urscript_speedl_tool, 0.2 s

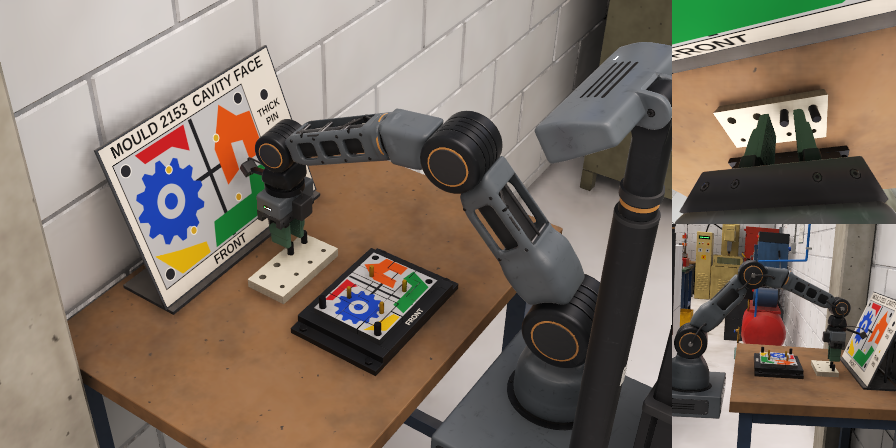R -110 1105 1390, -1 100 0, 59 0 81, 25. Base. Camera 1165, -1 62 79, 100 2 0

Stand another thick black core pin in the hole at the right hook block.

speedl(in_tool([-0.001, -0.001, 0.031, 0.00, 0.00, 0.00]), a=5)
rq_move(186)
set_base([0.000, 0.000, 0.00])
